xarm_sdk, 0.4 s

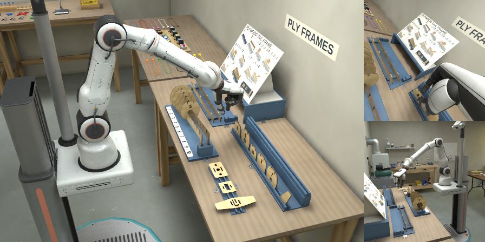R 647 121 176, 9 6 -99, 87 48 11, 3, tips 21 49 176, 22 84 178, 8 62 105, -14 57 94, -30 55 85. Base. Camera 101 -1164 1051, 21 80 -56, 97 -26 0
arm.set_servo_cartesian([647.2, 121.5, 176.2, 173.8, -0.5, 119.1])
arm.set_gripper_position(18)
arm.move_thumb(21.1, 49.0, 176.3)
arm.move_index(22.3, 84.3, 177.8)
arm.move_middle(8.5, 62.0, 105.3)
arm.move_ring(-14.2, 57.4, 93.8)
arm.move_little(-30.2, 55.2, 84.6)
base.move(0.0, 0.0, 0.0)

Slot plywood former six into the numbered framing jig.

arm.set_servo_cartesian([684.0, 80.8, 162.2, 174.1, 0.5, 103.2])
arm.set_gripper_position(22)
arm.move_thumb(21.2, 49.4, 176.3)
arm.move_index(22.9, 83.6, 177.8)
arm.move_middle(8.3, 62.3, 104.9)
arm.move_ring(-14.3, 57.5, 93.1)
arm.move_little(-30.4, 55.9, 83.8)
